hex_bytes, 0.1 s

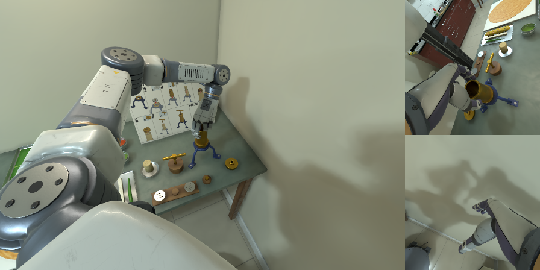R 306 169 -17, 0 100 0, 93 0 37, 96, tips 15 -12 123, 21 106 124, 4 106 125, -13 107 122, -28 104 102. L -5 504 496, 0 100 1, 44 -1 90, 55, tips 14 -11 124, 24 -81 126, 6 -81 126, -10 -41 61, -22 -40 55. Base. Head 39 47. Camera 685, 0 74 68, 100 0 0

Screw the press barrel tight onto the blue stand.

8008008008008008000008008008008008008008008008008008008008008008008067FC7F97FA7FC5507188008008008008008008008008008017FE818800800800800800800800800
